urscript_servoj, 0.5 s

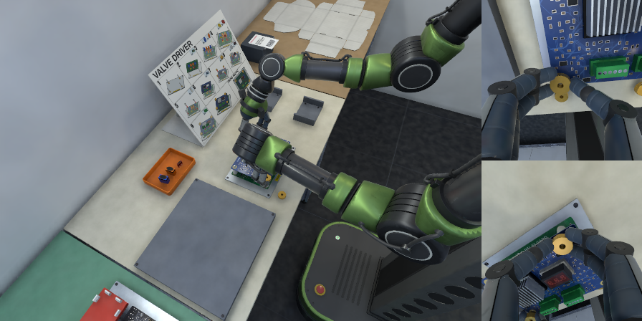R joints -12 13 74 33 -64 122, 566 -61 48, -2 -1 -100, -47 -88 1, 14, tips 0 -17 145, 12 12 146, -12 15 146. L joints -11 1 89 39 -90 88, 454 83 47, 1 1 -100, -21 -98 -2, 14, tips 0 17 145, 12 -14 146, -12 -16 146. Torso joints 812. Base. Camera 283 507 766, 30 -50 -81, -88 -46 -5
servoj([-0.2151, 0.2352, 1.2843, 0.5743, -1.1113, 2.1277]) # right
rq_move(227) # right
set_thumb([0.000, -0.017, 0.145]) # right
set_index([0.012, 0.012, 0.146]) # right
set_middle([-0.012, 0.015, 0.146]) # right
servoj([-0.1839, 0.0252, 1.5462, 0.6816, -1.5758, 1.5442]) # left
rq_move(226) # left
set_thumb([0.000, 0.017, 0.145]) # left
set_index([0.012, -0.014, 0.146]) # left
set_middle([-0.012, -0.016, 0.146]) # left
set_torso([0.812])
set_base([0.000, 0.000, 0.0000])

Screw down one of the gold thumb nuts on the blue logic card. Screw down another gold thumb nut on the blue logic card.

servoj([-0.2994, 0.1628, 1.3797, 0.1179, -0.8454, 2.9621]) # right
rq_move(255) # right
set_thumb([0.000, -0.001, 0.138]) # right
set_index([0.012, 0.003, 0.142]) # right
set_middle([-0.012, 0.002, 0.141]) # right
servoj([-0.2180, 0.1499, 1.3979, 0.5619, -1.9747, 0.9758]) # left
rq_move(254) # left
set_thumb([0.000, 0.000, 0.138]) # left
set_index([0.012, -0.004, 0.142]) # left
set_middle([-0.012, -0.005, 0.142]) # left
